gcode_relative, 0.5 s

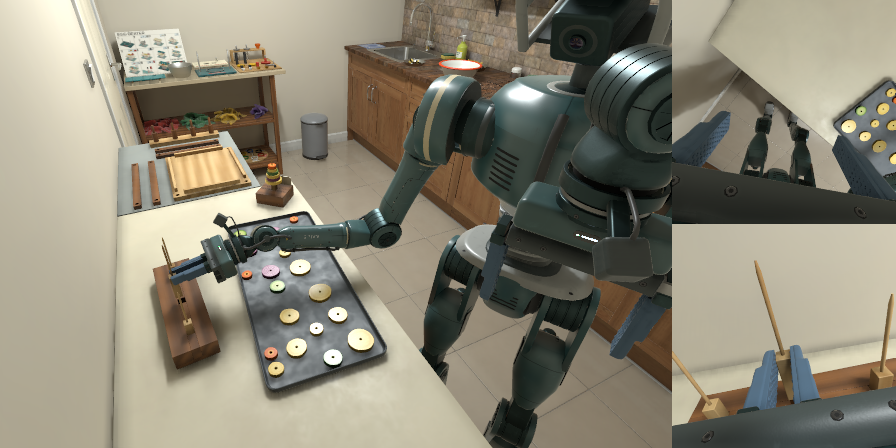R 523 -587 115, 90 -42 -15, -42 -91 0, 15. L 474 81 403, 0 0 -100, 0 -100 0, 110. Base. Camera 807 68 690, -65 -49 -57, -60 80 0

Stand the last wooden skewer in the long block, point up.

T1 G91 G1 X0.0 Y1.0 Z-11.9 A0.0 B0.0 C0.0 S0.0
